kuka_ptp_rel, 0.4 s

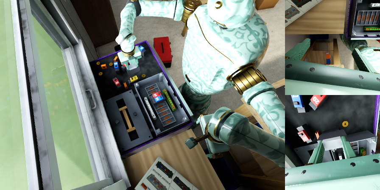R joints 99 33 -79 101 -130 127 114, 459 -137 165, 0 0 -100, -100 1 0, 43. L joints 148 70 -109 110 -123 150 -32, 347 367 303, -2 0 -100, -23 -97 0, 110. Torso joints 369. Base. Camera 548 376 907, -9 -40 -91, -92 38 -8

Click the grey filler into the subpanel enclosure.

R: PTP_REL {A1 1.80, A2 -12.49, A3 3.79, A4 -0.50, A5 -0.55, A6 5.07, A7 8.67}
R: GRIP(32.9)
L: PTP_REL {A1 -0.06, A2 -0.04, A3 0.06, A4 0.05, A5 0.05, A6 -0.04, A7 0.12}
